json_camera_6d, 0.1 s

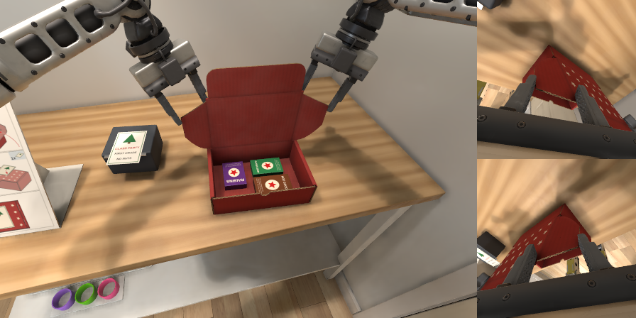R 173 -134 509, -32 71 63, 91 42 -2, 65. L -101 -105 484, 33 64 69, 78 -60 18, 62. Base. Head -5 48. Camera 485, 0 -67 -74
{"right": {"position": [0.173, -0.134, 0.509], "rotation": [0.279, -0.561, 0.779, 0.905, 0.424, -0.019], "gripper": 0.065}, "left": {"position": [-0.101, -0.105, 0.484], "rotation": [-0.531, -0.474, 0.703, 0.779, -0.600, 0.183], "gripper": 0.062}, "base": [0.000, 0.000, 0.000], "head": [-0.089, 0.839]}

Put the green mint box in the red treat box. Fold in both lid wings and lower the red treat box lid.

{"right": {"position": [0.165, -0.129, 0.504], "rotation": [0.381, -0.476, 0.793, 0.855, 0.507, -0.107], "gripper": 0.062}, "left": {"position": [-0.091, -0.102, 0.480], "rotation": [-0.614, -0.373, 0.695, 0.696, -0.671, 0.255], "gripper": 0.058}, "base": [0.000, 0.000, 0.000], "head": [-0.088, 0.839]}
